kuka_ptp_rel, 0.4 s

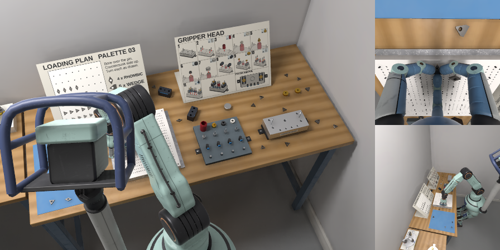R joints -18 30 111 -4 32 53, 429 143 32, 1 0 -100, 85 -53 0, 11, tips 0 -14 132, 12 7 132, -11 6 132. Torso joints 283. Base. Camera -429 115 1409, 53 -17 -83, -31 -95 -1

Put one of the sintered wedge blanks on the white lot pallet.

PTP_REL {A1 -0.01, A2 0.54, A3 -0.02, A4 -0.07, A5 -0.53, A6 0.10}
GRIP(0.0)
